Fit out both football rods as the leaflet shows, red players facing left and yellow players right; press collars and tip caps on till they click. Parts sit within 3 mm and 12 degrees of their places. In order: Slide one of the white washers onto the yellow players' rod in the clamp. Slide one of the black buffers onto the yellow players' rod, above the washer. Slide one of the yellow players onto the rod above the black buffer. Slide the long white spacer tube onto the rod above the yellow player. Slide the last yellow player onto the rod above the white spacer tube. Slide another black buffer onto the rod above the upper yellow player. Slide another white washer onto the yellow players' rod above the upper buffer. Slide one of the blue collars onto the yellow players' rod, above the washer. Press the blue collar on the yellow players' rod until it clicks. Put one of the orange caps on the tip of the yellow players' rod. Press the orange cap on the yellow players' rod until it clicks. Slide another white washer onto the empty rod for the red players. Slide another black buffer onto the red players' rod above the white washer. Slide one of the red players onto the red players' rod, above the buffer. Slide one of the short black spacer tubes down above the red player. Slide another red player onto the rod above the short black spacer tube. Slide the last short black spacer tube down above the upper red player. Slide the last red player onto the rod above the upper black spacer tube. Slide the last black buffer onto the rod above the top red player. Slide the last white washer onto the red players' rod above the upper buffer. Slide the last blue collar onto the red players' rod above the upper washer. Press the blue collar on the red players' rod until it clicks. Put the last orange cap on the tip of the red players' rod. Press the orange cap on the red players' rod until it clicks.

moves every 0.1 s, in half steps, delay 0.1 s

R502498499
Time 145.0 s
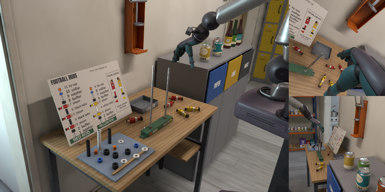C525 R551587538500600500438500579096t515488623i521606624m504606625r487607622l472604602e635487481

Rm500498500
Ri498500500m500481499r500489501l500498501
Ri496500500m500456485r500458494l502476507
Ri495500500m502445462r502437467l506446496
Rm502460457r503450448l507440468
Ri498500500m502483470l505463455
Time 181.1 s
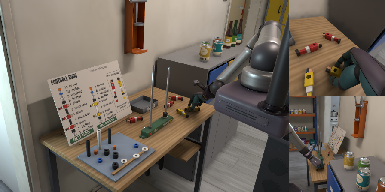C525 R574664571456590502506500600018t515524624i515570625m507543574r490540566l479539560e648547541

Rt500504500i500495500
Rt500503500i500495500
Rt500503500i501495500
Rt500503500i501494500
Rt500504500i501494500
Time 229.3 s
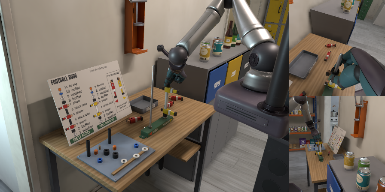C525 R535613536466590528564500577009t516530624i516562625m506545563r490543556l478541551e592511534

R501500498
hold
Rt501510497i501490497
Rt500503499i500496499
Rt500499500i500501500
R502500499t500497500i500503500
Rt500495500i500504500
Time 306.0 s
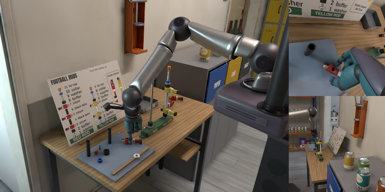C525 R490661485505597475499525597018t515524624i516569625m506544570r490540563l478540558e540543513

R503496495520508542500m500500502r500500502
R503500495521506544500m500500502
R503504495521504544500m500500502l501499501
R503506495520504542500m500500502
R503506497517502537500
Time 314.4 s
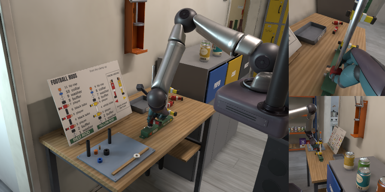C525 R514650511468591527564499577006t515532624i515562626m507545563r490543556l478542551e546535517

Rt500495500i499504500
Rt501491500i500508499m500499505r500498504l501498504
Rt500494500i500506499m500499504l500499503
Ri500503500m500499507r500498507l501498506
R504494501m500500506r500500504l500499503
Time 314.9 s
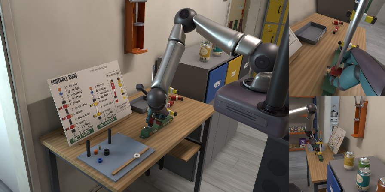C525 R514650511468591527564500577018t515524624i515570625m507544567r490541559l478540554e546535518

R506480498m500500506r500500504l500500503
R509462495m500500502l500500502
R515446487m499500502r500500502
R519440480
R517452466500494500500r500499501l501500501
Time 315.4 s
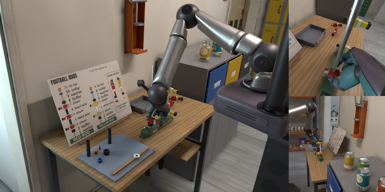C525 R515643510468591527564500577018t515524624i515570626m506543573r490541565l478539558e547531517

R509472452500488500500m500500501r500499501
R489498432500478500500
R466518418500470500500
R434528415500462500500
R409528422501458502500
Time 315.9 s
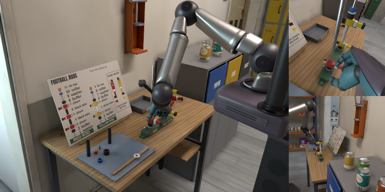C525 R513641498465591523553500585018t515524624i515570626m506543574r490540566l479539559e545528512

R390526436501456502500e458536454
R379524447501456502500
R376526459501460504500
R380530468499464504500
R405534479499474504500
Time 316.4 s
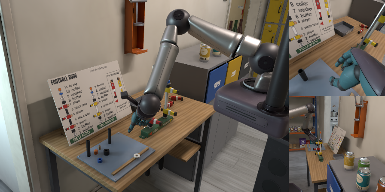C525 R489647485459590512526499596018t515524624i515570626m506543574r490540566l479539559e536535503

R435534490499484502500
R465524495501492502500
hold
hold
hold
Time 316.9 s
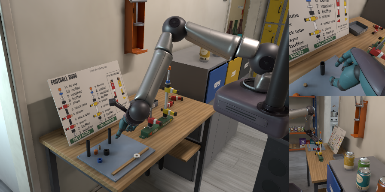C525 R477652483457590508517500599018t515524624i515570626m506543574r490540566l479539559e532542498

hold
R492504502
R483512505
R466520506
R457526508
R456524506
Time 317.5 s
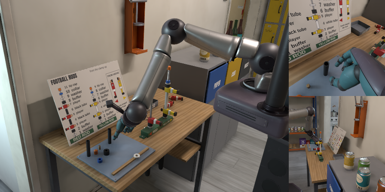C525 R474655484457590508517500599018t515524624i515570626m506543574r490540566l479539559e531544498

R464520506
R478510504
hold
hold
hold
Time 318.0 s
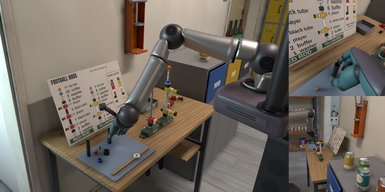C525 R468658485457590508517500599018t515524624i515570626m506543574r490540566l479539559e530549496

R502498499
hold
Rt500504500i500494499
hold
Rt500504500i500494500
Rt500503500i500496500
Rt500503500i500496500
Rt500503500i500495500
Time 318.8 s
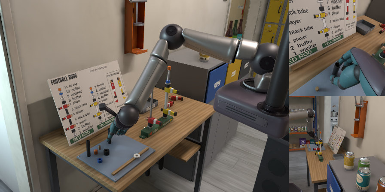C525 R468658485457590508517500599010t515528624i515564625m506543574r490540566l479539559e530549496

Rt500504500
Rt500504500i501495500
Rt500504500i501495500
Rt500501499i500497499
Rt501506498i501494497m500500498r500500498l500500499
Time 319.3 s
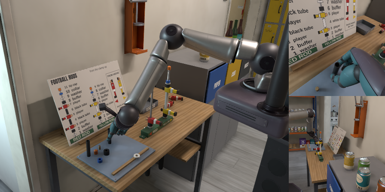C525 R468658485457590508517500599004t515532625i516559626m506543574r490540566l479539559e530549496

Rt501510497i502491496m500500497r500500497l500500497
R502488499m500500497
R502470499m500500497r500500497l501500497
R504446501m500500497r500500497
R509424502500502500500t501510497i500491497m500500497l500501498
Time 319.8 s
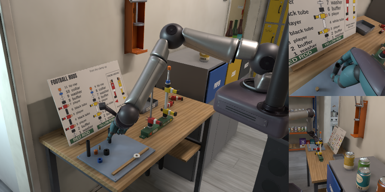C525 R468657485457590508517500599003t515533624i517557625m506544571r491540563l479539556e530548496

R520404503500504500500m500500497r500500497l500500498
R530384504501508502500i501491497m500500497l500500498
R543372506501512502500m500500497r499501497l500501498e543408525
R555370511501518502500m500500497l500501498
R568374514501524502500
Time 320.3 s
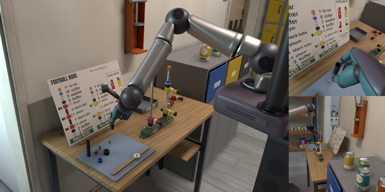C525 R472637486456589509521500598002t515533624i516557625m506544566r490540558l479540553e535532500

R578380517501530502500m500501498r500501499l500501499
R588384518501534502500
R593390521500538500500
R597392526500538500500m500500499r500502499
R594392531499536498500
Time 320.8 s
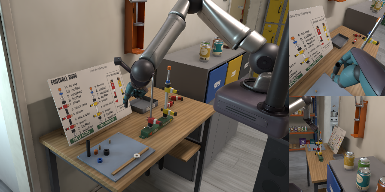C525 R487612489458589518540500592003t515533624i516557625m506545564r490541557l478542551e548513503

R590390537499532498500e589420512
R584388538499526498500e598422509
R579386544499520498500e609420504
R576384547499514498500e621420492
R570386549499512498500e624424483
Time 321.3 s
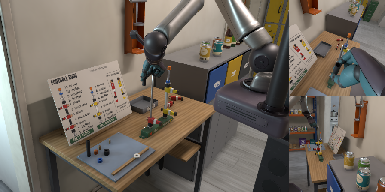C525 R505590497463589526558500581003t515533624i516557625m506545563r490543556l478542551e567496505

R562392551499510498500
R547414547
R528440540499506498500
R515466529
hold
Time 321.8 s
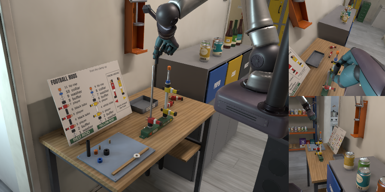C525 R517570506466590528563500577003t515533624i516557625m506545563r490543556l478542551e589483500

hold
hold
hold
R495504505
R491508511
R484512515499500498500
